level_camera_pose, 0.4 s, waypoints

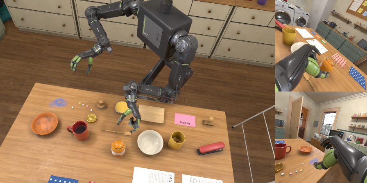R -258 942 834, -28 67 -68, -74 -61 -29, 69, tips 15 5 124, 21 89 125, 4 89 125, -13 89 122, -27 87 110. L 13 999 508, -51 44 -74, -81 4 58, 46, tips 15 -3 124, 15 -84 119, 6 -44 74, -10 -40 66, -21 -39 60. Camera 1126, 6 80 60, 100 -7 0
R435735458472567432426439471069t500500500i500500500m500500500r500500500l500500500 L503750377449544426419504558046t500500500i500500500m500500500r500500500l500500500

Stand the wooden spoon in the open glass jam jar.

R435735458472567432426439471068t500499500l499504499 L500760385448565445435512575023t502481482i502513489m501500501l500500501
